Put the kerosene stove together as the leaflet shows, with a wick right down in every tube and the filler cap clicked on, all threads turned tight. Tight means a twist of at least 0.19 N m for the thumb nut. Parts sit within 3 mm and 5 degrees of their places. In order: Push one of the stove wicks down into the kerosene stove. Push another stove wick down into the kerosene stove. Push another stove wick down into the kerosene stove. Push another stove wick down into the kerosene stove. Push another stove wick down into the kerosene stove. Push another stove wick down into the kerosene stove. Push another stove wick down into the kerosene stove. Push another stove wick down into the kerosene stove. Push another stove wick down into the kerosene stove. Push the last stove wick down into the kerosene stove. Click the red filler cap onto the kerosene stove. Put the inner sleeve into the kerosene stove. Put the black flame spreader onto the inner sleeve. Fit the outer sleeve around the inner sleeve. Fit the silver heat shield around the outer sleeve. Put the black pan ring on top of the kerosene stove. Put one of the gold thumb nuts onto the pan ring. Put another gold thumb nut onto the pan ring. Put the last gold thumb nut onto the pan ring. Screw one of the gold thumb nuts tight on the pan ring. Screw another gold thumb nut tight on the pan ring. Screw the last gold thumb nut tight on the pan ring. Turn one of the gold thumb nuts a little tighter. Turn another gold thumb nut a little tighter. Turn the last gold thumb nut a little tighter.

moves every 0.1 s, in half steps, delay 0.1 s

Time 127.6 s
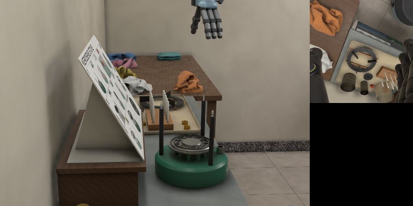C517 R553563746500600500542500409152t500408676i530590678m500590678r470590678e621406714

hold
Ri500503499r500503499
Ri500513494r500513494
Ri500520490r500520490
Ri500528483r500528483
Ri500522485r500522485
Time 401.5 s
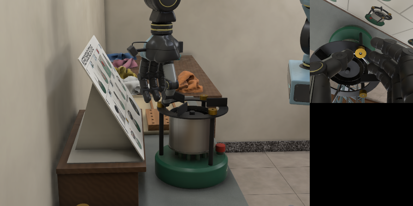C517 R502583543499600500447499585030t500472676i530526678m500526678r470525678e592451581

R497500500498404499500
R500500500500406500500
R500500500500406500500
R502500501500406500500
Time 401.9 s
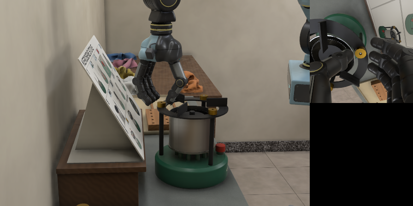C517 R502583543499600500404500529030t500472676i530526678m500526678r470525678e589450586

R500500500501404498500
R501500498501404498500
R500500500498406499500
R502500501498406499500
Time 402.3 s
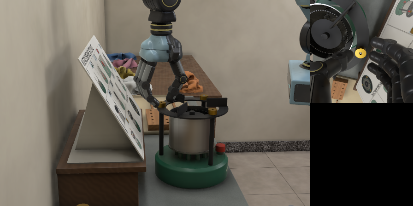C517 R502583542500600500409500459030t500472676i530526678m500526678r470525678e585450592

R502498501500406500500
R501500498500404500500
R501500498500404500500
R499500502500406500500
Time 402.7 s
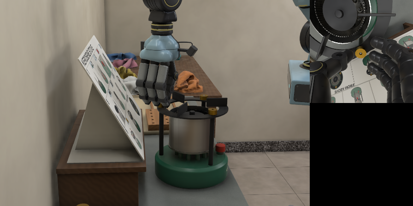C517 R503583542499600500458500409030t500472676i530526678m500526678r470525678e582451598

R500500500501406498500
R500500500500406497500
R502500501498406499500
R502500501500404500500
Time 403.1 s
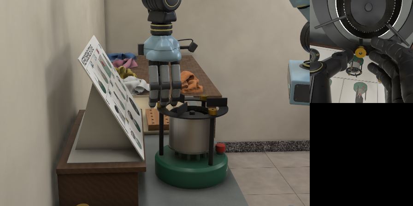C517 R502583542500600500526500404030t500472676i530526678m500526678r470525678e577452605

R503500500500404500500
R500500500500406500500
R500500503500406500500e484508528
R502498501500406500500
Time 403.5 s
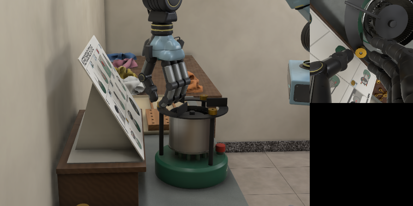C517 R503583542499600500583501445030t500472676i530526678m500526678r470525678e573454612

R500500500498404499500
R499504502498404499500
R499506502500406500500t500501500m500498500r500498500
R502506501500406500500t500504500i500496500m500495500r500495500
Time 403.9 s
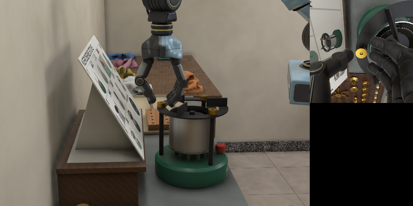C517 R503583543500600500599500513030t500472676i530526678m500526678r470525678e568457618

R500506500500410500500m500495500r500495500
R499504502500440500500t500504501m500495500r500495500
R500502500t500504501i500496501m500495500r500495500
Rt500505500i500496501m500499500
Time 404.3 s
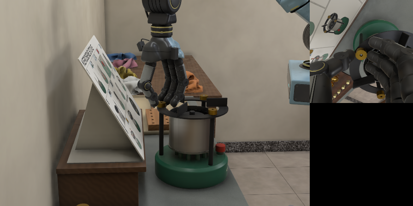C517 R503584543500600500579500561022t500476676i530522678m500521679r470520678e563461625

Rt500501499i500495500
R500500500500504500500t500504498i500500499m500497498
R503500500500536500500t500507498i500499499m500494498r500498499
R503500500500574500500t500510497i500499499m500493498r500497499
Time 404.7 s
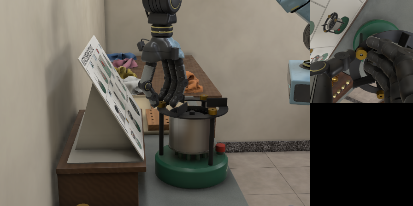C517 R503584543500600500581500558021t500477676i530519678m500521678r470517678e563461625

R503500500500594500500i500498499
R503500500500598500500r500498499
R503500500500598500500
R503500500500598500500
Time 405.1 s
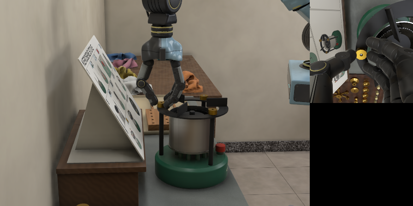C517 R503584543500600500600500494019t500478676i530517677m500521678r470514677e568457618

R503500500500596500500
R502500497500596500500
R502500497500596500500t500508497m500493498
R501500498500596500500
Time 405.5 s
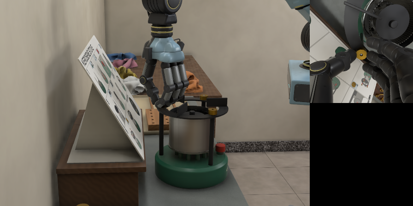C517 R503584543500600500565500424019t500478676i530517677m500521678r470514677e574453609

R501500498500594500500
R501500498500592500500
R501500498500592500500
R500500497500594500500
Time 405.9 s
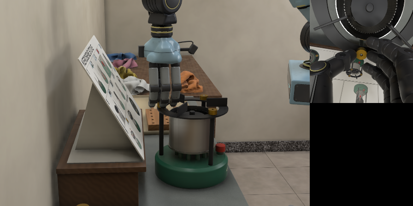C517 R503585543500600500510500400019t500478676i530517677m500521678r470514677e577452605

R500500497500594500500e521494463
R500500497500592500500
R500500497502592501500
R498500499502592501500
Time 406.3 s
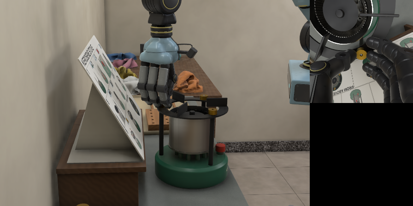C517 R503585543500600500444500417019t500478676i530517677m500521678r470514677e581451598

R498500499499592502500
R498500499499594502500
R500500500500594500500
R498500499502592501500
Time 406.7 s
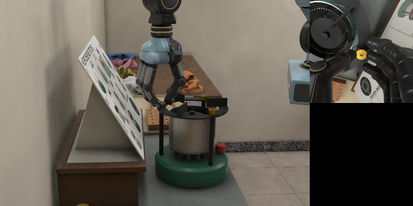C517 R503585542500600500404500472019t500478676i530517677m500521678r470514677e584451592

R499500502502592501500
R499500502499592502500
R500500500499592502500
R499500502502592501500
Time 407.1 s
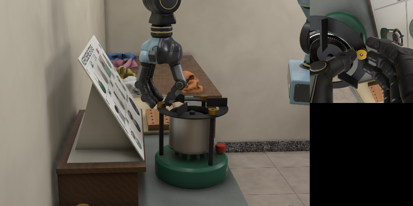C517 R503585542500600499408500539019t500479675i530517677m500521679r470514677e588451586

R499500502502592501500m500492498
R499500502500592500500
R502500501500592500500
R502500501502592501500i500499500
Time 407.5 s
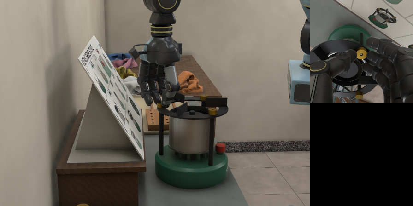C517 R503584542500600500454501589019t500479675i530517677m500521679r470514677e591451580

R502500501502592501500m500492497
R502500501500592500500r500499500
R502500501500592500500
R502500501502592501500t500503499i500502500m500494498r500501500
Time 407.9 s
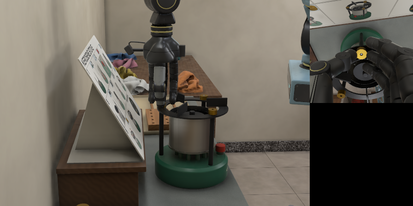C517 R503584542500600499529500596018t500479675i530516677m500520678r470513677e595453573

R502500501502584501500t500502500m500496499e519512462
R502500501500556500500t500501500i500501500m500499500r500501500
R502498501500526500500t500499500i500499500m500502501
R499494502500502500500i500499500
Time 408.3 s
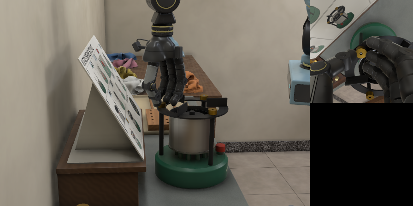C517 R503584542500600500566500575017t500479676i530518677m500519678r470514677e598454568

R499492502500484500500t500499500i500501500m500503500r500501500
R499494502500450500500t500498500i500502500r500502500
R499498502500422500500t500494500i500507501m500505500r500509501
R500500500500410500500i500507501m500505500r500510501
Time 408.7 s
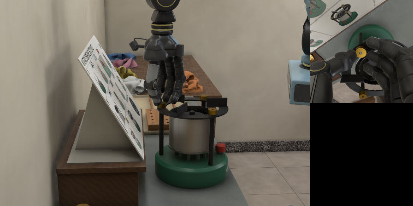C517 R503583543500600500547500588021t500477676i530519677m500522678r470516677e598453570

R500500500500408500500i500506501r500509501
R500500500500408500500
R499498502500408500500
R500498500500408500500t500499500
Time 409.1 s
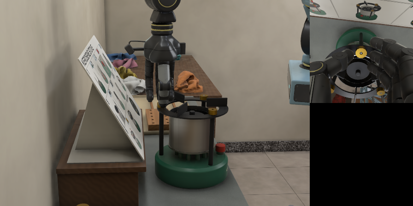C517 R503583543500600500480500598031t500473676i530525678m500526679r470525678e594451576

R500500500500408500500i500501500
R500500500500408497500
R500500500500408497500
R500500500500408500500
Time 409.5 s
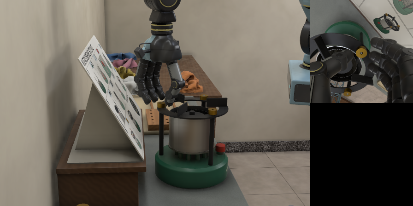C517 R503583542500600500422500563031t500472676i530526678m500527679r470526678e591451583

R500500500500408500500
R500500500498408499500
R499500502498410499500
R500500500500410500500
